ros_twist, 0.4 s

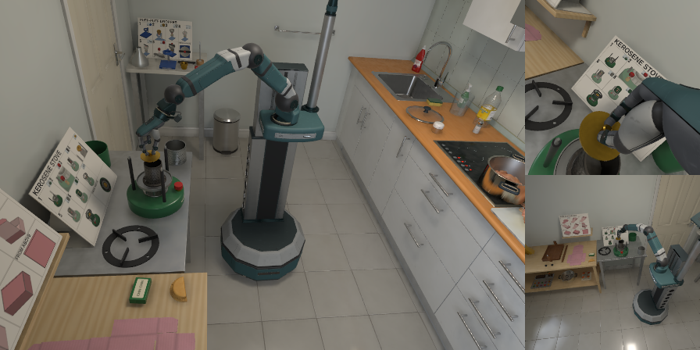R 420 -605 281, 20 4 -98, 24 -97 0, 2, tips 15 35 124, 16 58 125, 6 45 63. Base. Camera 1567 -424 1070, -77 18 -61, 15 98 10

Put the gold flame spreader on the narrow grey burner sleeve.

twist: {linear: {x: -0.073, y: 0.002, z: -0.068}, angular: {x: 0.00, y: -0.01, z: -0.09}}
gripper: {position: 0.000}
thumb: {thumb_x: 0.000, thumb_y: 0.000, thumb_z: 0.000}
index: {index_x: 0.000, index_y: 0.000, index_z: 0.000}
middle: {middle_x: 0.000, middle_y: 0.000, middle_z: 0.000}
cmd_vel: {linear: {x: 0.000, y: 0.000}, angular: {z: 0.000}}
